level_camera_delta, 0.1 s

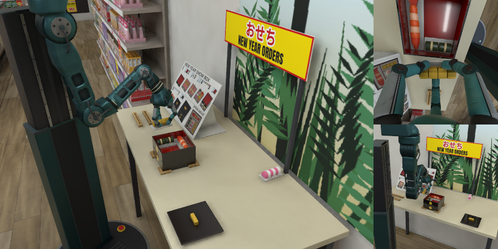R -116 653 1180, 0 100 0, -100 0 4, 33, tips 0 -23 151, 19 11 151, -25 14 153. Base. Camera 810, -1 49 87, 100 2 0

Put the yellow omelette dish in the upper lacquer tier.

R517505455499505500485t500504498i493496497m513493495 B500500500
